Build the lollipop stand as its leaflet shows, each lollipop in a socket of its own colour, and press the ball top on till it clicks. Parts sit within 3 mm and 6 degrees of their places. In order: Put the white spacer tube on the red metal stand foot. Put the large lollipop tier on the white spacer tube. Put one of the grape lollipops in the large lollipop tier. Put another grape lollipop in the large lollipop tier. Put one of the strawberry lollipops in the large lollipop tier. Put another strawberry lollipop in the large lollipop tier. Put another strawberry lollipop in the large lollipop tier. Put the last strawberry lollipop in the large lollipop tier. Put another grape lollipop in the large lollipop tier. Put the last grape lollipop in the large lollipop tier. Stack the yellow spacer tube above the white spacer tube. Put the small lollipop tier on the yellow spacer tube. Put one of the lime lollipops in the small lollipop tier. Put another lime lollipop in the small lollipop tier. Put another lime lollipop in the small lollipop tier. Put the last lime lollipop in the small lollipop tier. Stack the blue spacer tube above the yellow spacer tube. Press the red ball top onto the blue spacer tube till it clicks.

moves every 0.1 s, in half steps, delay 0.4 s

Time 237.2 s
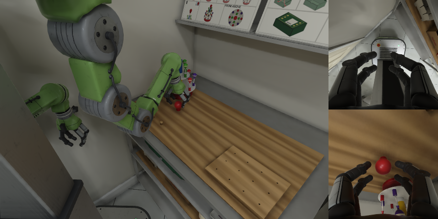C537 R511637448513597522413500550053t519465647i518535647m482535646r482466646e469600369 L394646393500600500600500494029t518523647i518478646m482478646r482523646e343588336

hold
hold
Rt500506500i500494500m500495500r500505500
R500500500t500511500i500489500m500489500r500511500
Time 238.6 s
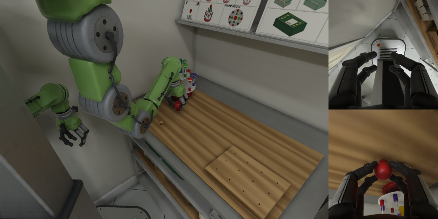C537 R511640448513597522413500550023t519480647i518519647m482521647r482480647e468600368 L394646393500600500600500494029t518523647i518478646m482478646r482523646e343588336

R501424506500498500500
R499406512500496500500
R501398524500496500500t500504498i500494498m500493497r500505498
R504400534t500505498i500493498m500492497r500506498
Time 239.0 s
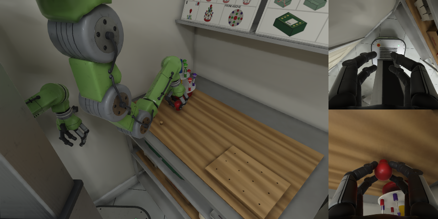C537 R511637448513597523413500550023t518481646i518520646m482521646r482481646e469599369 L394646393500600500600500494029t518523647i518478646m482478646r482523646e343588336

R506404546498496500500
R507408554t500504499i500495499m500494499r500505499
R508412562500496500500t500503499i500496499m500496499r500503499
R508418567
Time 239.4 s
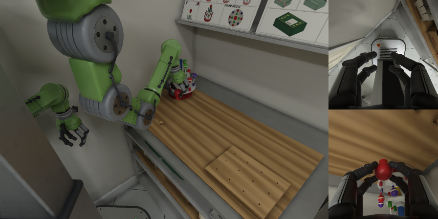C537 R511620451513596523412500548022t518482646i518519646m482520646r482481646e472595375 L394646393500600500600500494029t518523647i518478646m482478646r482523646e343588336

R507424572502496500500
R507428576502496500500t500504499i500495499m500494499r500505499
R510432577502496500500t500505498i500494498m500493498r500506498
R509438575i500493498m500492498r500507498
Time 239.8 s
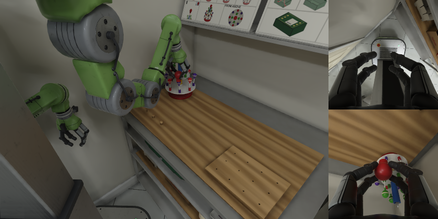C537 R513601462512597523411500546021t519482646i518519646m482520646r482481646e478582390 L394646393500600500600500494029t518523647i518478646m482478646r482523646e343588336

R506454564502498500500
R504470552
R504496530502498500500
R501514512
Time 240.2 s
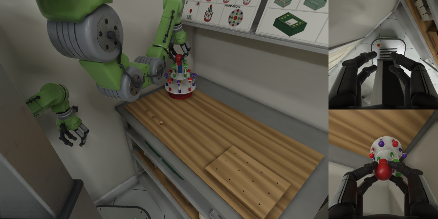C537 R515585479511597523410500543021t519482646i518519646m482520646r482481646e483567406 L394646393500600500600500494029t518523647i518478646m482478646r482523646e343588336

R500516500
Rt500503500i500497499m500496499r500504499
R498498496502500498500
Rm500496498
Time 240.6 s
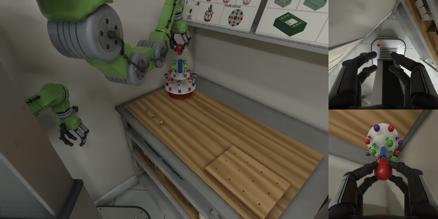C537 R517579491510597523409500542021t519482646i518519646m482519646r482481646e485558415 L394646393500600500600500494029t518523647i518478646m482478646r482522646e343588336

Ri500496499e500488496
R500498498
hold
hold
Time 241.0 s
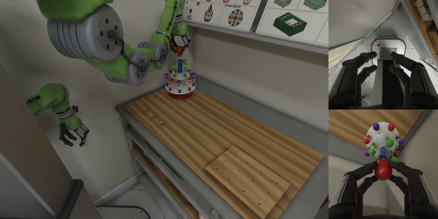C537 R517581491511597523409500542022t519482646i518519646m482519646r482481646e485560414 L394646393500600500600500494029t518523647i518478646m482478646r482523646e343588336

R498500498502500500500
R498504496507500495500
R499508494513500492500
R499508494511500493500
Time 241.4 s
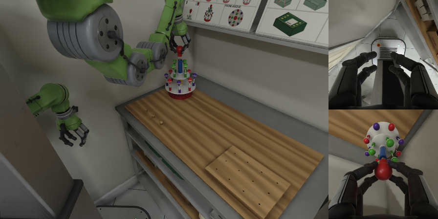C537 R517581491511597524409500542022t519482647i518519646m482520646r482481646e485559414 L394646393500600500600500494029t518523647i518478646m482478646r482522646e343588336

R500510496
R498510498
R498510498
R498508498
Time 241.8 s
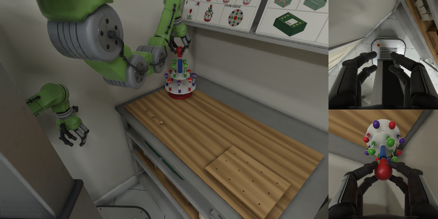C537 R517582491514595528409501542022t519482647i518519646m482520646r482481646e484563412 L394646393500600500600500494029t518523647i518478646m482478646r482523646e343588336

R500506498
R500502498
hold
hold
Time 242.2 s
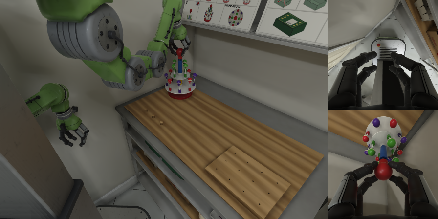C537 R517585491515594530409501542022t519482647i518519646m482520646r482481646e483566411 L394646393500600500600500494029t518523647i518478646m482478646r482523646e343588336

hold
hold
Rt499506497i500492498m500492498r500508497
R498500496500500498500t499512495i500484494m500484494r500516493
